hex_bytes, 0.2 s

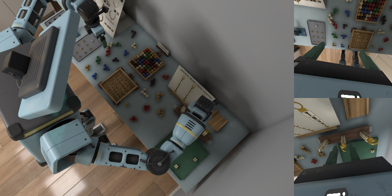R 215 1172 298, 0 100 0, 66 0 -75, 33. L -277 1018 685, 0 100 0, 58 0 -82, 110. Base. Camera 1310, -3 94 33, 100 3 0

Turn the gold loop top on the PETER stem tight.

8028047FB7FF8047E4FEE800800800800800800000800800800
